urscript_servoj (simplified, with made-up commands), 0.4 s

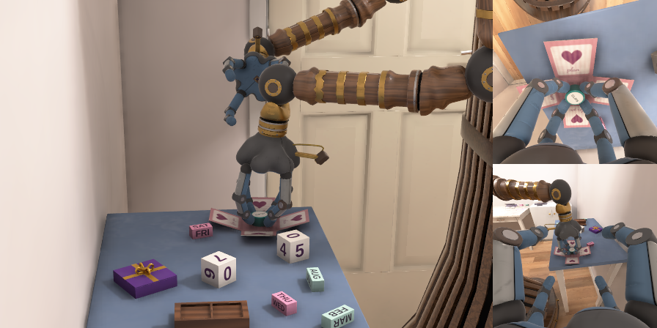R joints 99 40 -121 89 120 -69 28, 463 -166 1031, 6 98 -21, 69 -19 -69, 140, tips 0 -80 179, 80 0 179, 0 80 179, -80 0 179. L joints -12 -10 -8 99 -3 -82 -31, 462 94 844, 12 -1 -99, -62 78 -9, 34, tips 0 27 179, 27 0 179, 0 -27 179, -28 0 178. Torso joints 645. Base. Camera 523 1665 1472, -2 -95 -31, -100 2 0
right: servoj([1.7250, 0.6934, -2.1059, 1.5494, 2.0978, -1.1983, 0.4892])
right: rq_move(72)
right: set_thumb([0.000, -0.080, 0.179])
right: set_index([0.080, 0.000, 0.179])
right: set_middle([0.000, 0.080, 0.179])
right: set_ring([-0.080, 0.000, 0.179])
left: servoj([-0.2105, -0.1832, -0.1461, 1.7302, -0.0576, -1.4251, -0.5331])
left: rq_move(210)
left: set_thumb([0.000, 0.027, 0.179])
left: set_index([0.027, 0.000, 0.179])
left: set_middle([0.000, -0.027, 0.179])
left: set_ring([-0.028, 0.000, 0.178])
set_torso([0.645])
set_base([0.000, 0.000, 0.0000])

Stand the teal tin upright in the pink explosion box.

right: rq_move(59)
right: set_thumb([0.000, -0.085, 0.179])
right: set_index([0.085, 0.000, 0.179])
right: set_middle([0.000, 0.085, 0.179])
right: set_ring([-0.085, 0.000, 0.179])
left: servoj([-0.2102, -0.1812, -0.1458, 1.7249, -0.0573, -1.4219, -0.5335])
left: rq_move(204)
left: set_thumb([0.000, 0.030, 0.179])
left: set_index([0.030, 0.000, 0.179])
left: set_middle([0.000, -0.030, 0.179])
left: set_ring([-0.030, 0.000, 0.179])
set_base([0.000, 0.000, 0.0001])
